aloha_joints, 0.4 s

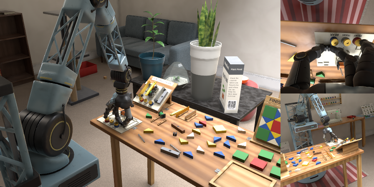R joints -21 34 2 120 2 26 -69, 571 228 37, 0 4 -100, 0 100 4, 14, tips 0 -20 176, 30 106 170, 0 17 178, -30 106 170. Torso joints 435. Base. Camera -212 -713 754, 64 65 -41, 71 -71 -2
[-0.367, 0.586, 0.041, 2.096, 0.037, 0.446, -1.207, 0.09, 0.000, -0.020, 0.176, 0.030, 0.106, 0.170, 0.000, 0.017, 0.178, -0.030, 0.106, 0.170, 0.435, 0.000, 0.000, 0.000]

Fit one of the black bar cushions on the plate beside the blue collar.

[-0.377, 0.576, 0.033, 2.096, 0.031, 0.456, -1.197, 0.00, 0.000, -0.015, 0.174, 0.030, 0.105, 0.171, 0.000, 0.011, 0.175, -0.030, 0.106, 0.170, 0.434, 0.000, 0.000, 0.000]
